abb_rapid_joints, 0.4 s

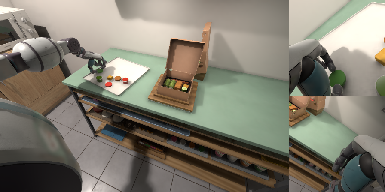R joints 149 81 -97 141 -96 70 -138, 522 -250 292, 1 0 -100, 93 38 1, 22, tips 21 36 153, 30 80 154, 6 79 154. L joints -7 76 35 77 94 -46 -20, 570 855 17, 3 -2 -100, -99 -11 -3, 21, tips 24 -29 133, 25 -86 135, 9 -55 81. Torso joints 365. Base. Head 44 44. Camera 216 57 539, 52 50 -69, 69 -72 0
T_ROB_R: MoveAbsJ [149.0,81.1,-96.8,141.4,-96.0,70.3,-138.2], vmax, fine, tool0;
T_ROB_R: g_MoveTo 22.3;
T_ROB_R: Set_thumb [21.3,36.4,153.0];
T_ROB_R: Set_index [30.2,79.5,154.4];
T_ROB_R: Set_middle [6.3,78.8,154.3];
T_ROB_L: MoveAbsJ [-6.9,76.3,34.8,77.3,93.9,-46.2,-19.6], vmax, fine, tool0;
T_ROB_L: g_MoveTo 21.3;
T_ROB_L: Set_thumb [24.3,-29.0,132.8];
T_ROB_L: Set_index [25.2,-86.5,134.9];
T_ROB_L: Set_middle [9.0,-54.9,81.2];
Set_torso [365.3];
Set_base [0.0,0.0,0.0];
Set_head [43.9,43.9];

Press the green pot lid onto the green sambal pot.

T_ROB_R: MoveAbsJ [149.0,81.1,-96.8,141.5,-96.0,70.3,-138.1], vmax, fine, tool0;
T_ROB_R: Set_thumb [21.4,36.5,153.0];
T_ROB_R: Set_middle [6.3,78.9,154.2];
T_ROB_L: MoveAbsJ [-7.6,70.0,45.5,81.6,95.2,-57.6,-18.9], vmax, fine, tool0;
T_ROB_L: g_MoveTo 17.3;
T_ROB_L: Set_thumb [24.6,-30.8,132.3];
T_ROB_L: Set_index [25.4,-83.6,134.0];
T_ROB_L: Set_middle [9.0,-54.5,81.7];
